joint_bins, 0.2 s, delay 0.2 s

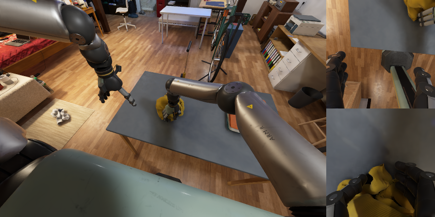R joints 85 -14 -122 52 -62 14 44, 559 81 28, 0 0 -100, -44 90 0, 53, tips 0 -36 145, 23 35 147, 0 35 147, -23 36 147. L joints -22 131 27 131 -62 27 -115, 405 316 311, 0 0 -100, 0 -100 0, 126, tips 0 76 145, 23 -74 147, 0 -74 147, -23 -74 147. Torso joints 769. Base. Head 16 53. Camera 127 23 707, 58 16 -80, 27 -96 0

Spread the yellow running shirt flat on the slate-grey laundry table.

127 127 127 126 128 129 127 112 128 128 128 128 128 128 128 128 128 128 128 128 128 128 128 127 128 128 128 255 128 128 128 128 128 128 128 128 128 128 128 128 128 128 128 128 128 128
